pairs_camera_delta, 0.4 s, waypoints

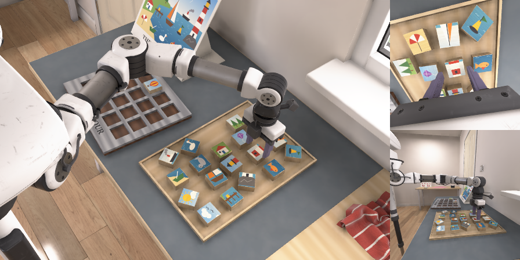R 178 46 1180, -3 64 77, 64 60 -48, 55. Base. Camera 982, 3 -64 -76

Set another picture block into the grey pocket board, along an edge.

position x=+2 y=+17 z=+20 rotation rx=+0.0 ry=-0.1 rz=-0.5
